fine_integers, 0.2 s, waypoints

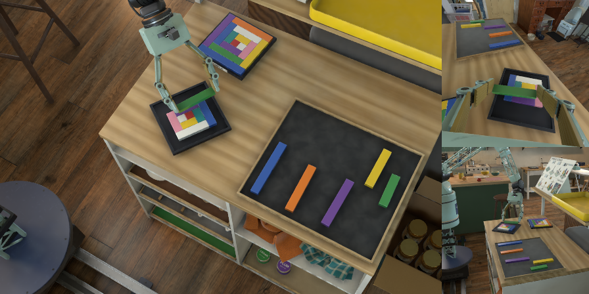R 603 -556 857, -34 -60 -73, -86 50 -2, 123. Base. Camera -67 -1173 2293, 35 29 -89, 51 -86 -8
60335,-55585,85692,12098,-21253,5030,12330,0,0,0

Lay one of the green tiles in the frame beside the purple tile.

59829,-52040,84992,11613,-21552,4570,11770,1,-16,0
